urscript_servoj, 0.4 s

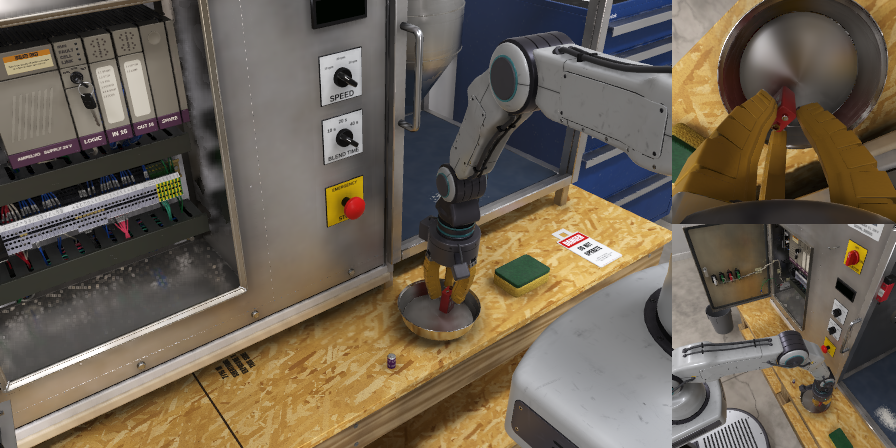R joints 13 88 67 21 7, 547 -114 650, 7 -2 -100, 34 94 1, 22. Torso joints 543. Camera -104 539 1390, 71 -45 -54, -56 -83 -3
servoj([0.2310, 1.5294, 1.1751, 0.3643, 0.1157])
rq_move(199)
set_torso([0.543])

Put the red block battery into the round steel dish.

servoj([0.2315, 1.5347, 1.1665, 0.3695, 0.1124])
rq_move(155)
